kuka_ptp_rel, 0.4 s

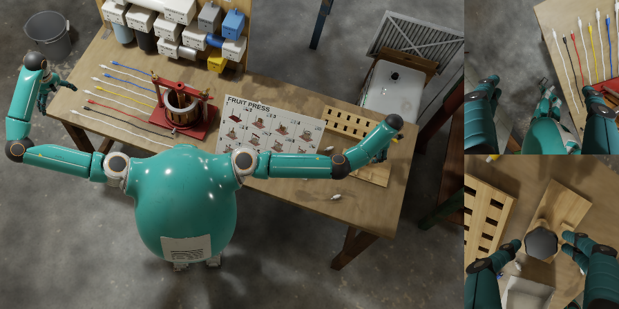R joints 123 128 -123 57 -76 87 -55, 162 -794 117, 0 0 -100, -100 -9 0, 64, tips 0 -42 146, 12 40 147, -12 40 147. L joints 106 108 -63 98 -68 113 -30, 361 469 315, 1 0 -100, 64 -77 1, 126, tips 0 75 145, 12 -74 147, -12 -74 147. Torso joints 457. Base. Camera -621 -98 1771, 44 -5 -90, -7 -100 3

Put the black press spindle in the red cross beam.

R: GRIP(49.7)
R: SET_thumb({thumb_x 0.0, thumb_y 5.5, thumb_z 0.0})
R: SET_index({index_x 0.0, index_y -5.4, index_z 0.0})
R: SET_middle({middle_x 0.0, middle_y -5.4, middle_z 0.0})
